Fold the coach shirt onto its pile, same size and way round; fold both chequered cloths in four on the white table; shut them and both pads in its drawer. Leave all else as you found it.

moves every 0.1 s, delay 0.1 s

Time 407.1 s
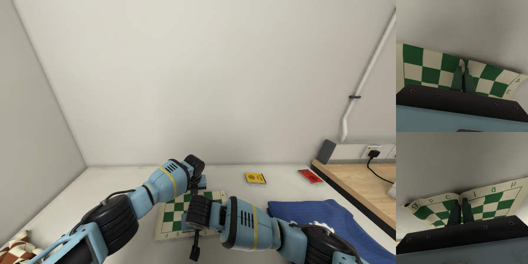C525 R500645328497595533401500490007e575600289 L497644364499599511600500510004e449583297 E500525

R500488500500500500500 L499489500
R500491500 L499492500
R500494500 L499494500
R501497499
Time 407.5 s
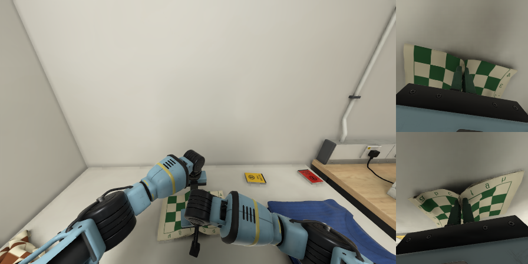C525 R500638328497594533401500490007e575598290 L496638364499599511600500510004e447581298 E500525

L500500500
hold
hold
hold
R500497500 L500497500
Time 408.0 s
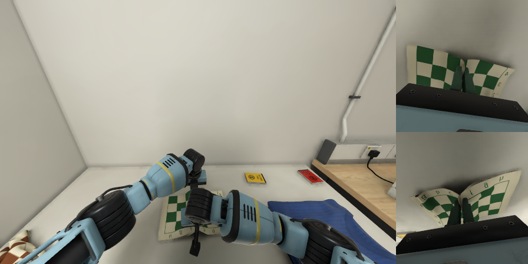C525 R500638328497594533401500490007e575598290 L496638364499599511600500510004e447581298 E500525

R500493500501500500500 L500492500
R500487501 L499487501499499500500
R500483501501499500500 L499484500
R500478501502498500500 L500479500500498500500
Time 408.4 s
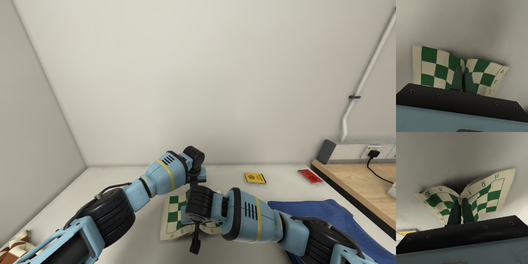C525 R500633329496594534401500489007e575596292 L496633364499599510599500511004e447579299 E500525

R500476501e501487507 L500475500
R501474502502499500500 L500474500499498501500
R501474502502498500500 L499474501499498500500
R502474503502496499500 L498474501500496499500
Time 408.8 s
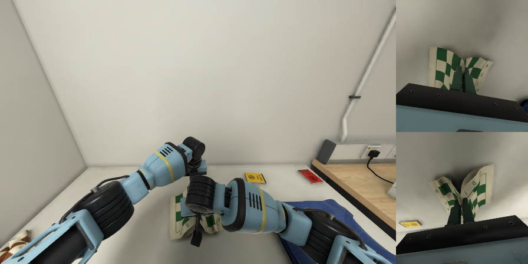C525 R500623329495593537401500487007e576592294 L496623364498600510599501513004e446575300 E500525

R504474503503493497500 L495473501501493498500
R504475504504491497500 L494475501501491497500
R505475505504491497500 L494475502501490496500
R505475504504491497500e509475507 L495475502501490496500
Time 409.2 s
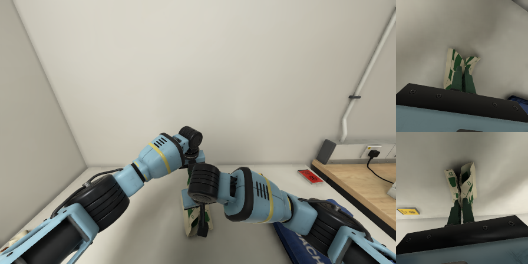C525 R502612331494591541403504477007e577586296 L494612364501599511597496523004e443571301 E500525

R505476504504490496500e511469508 L494476502501490496500
R506483507503489495500e510476505 L493483501501489495500
R506492509501488495500e508487502 L493492501500488494500
R506497510501487494500 L493497501500488494500
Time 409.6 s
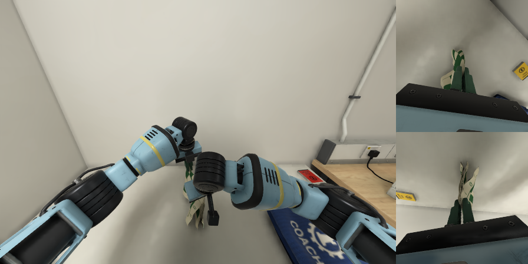C525 R504603333493589544408511462006e581576299 L491603365506599513592489538004e439569302 E500525

R506497511502487494500 L494497501501487493500
R506497510502487494500 L494498500501487493500
R506497510501487494500 L493498500500487493500
R506497510501487494500 L493498500500487494500
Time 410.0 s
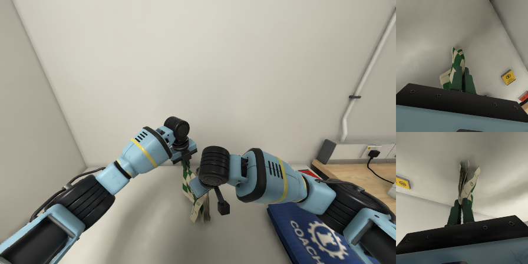C525 R507601338492589545420521444006e584571299 L488601365514598516580479557004e432572301 E500525

R505498511502487495500 L493498500501488494500e486505497
R505498511502487495500 L493498501501487493500e485505497
R506497510502487494500 L493497501501487493500
R506498510501487494500 L493499500500487493500
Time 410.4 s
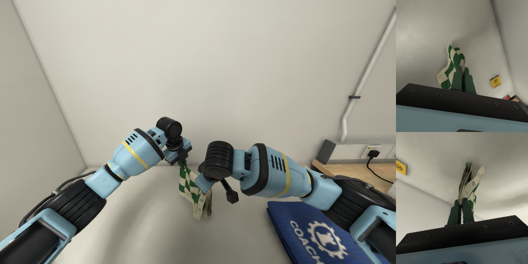C525 R509601342490588546432528432006e586569299 L485601366519596520567473569004e428574300 E500525

R506497511502487494500 L494497501501488493500
R505498512503487495500 L494498501502488494500
R503499513503488495500 L495499500502488494500
R502500514504488495500e502502499 L496500500504488494500
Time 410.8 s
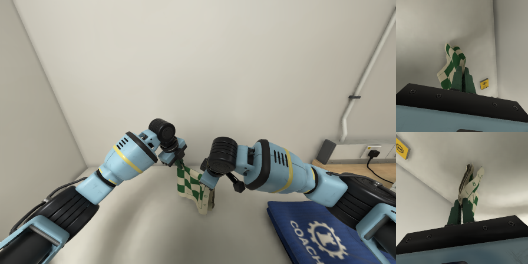C525 R512600348488588547451536420006e589567298 L483600366525593526549464580004e422579298 E500525

R501501515505487496500 L497501500505488495500
R502502516506487496500 L497502500505488495500
R502500517506488496500 L497501501505488494500
R501500516505488496500 L497501501505488494500
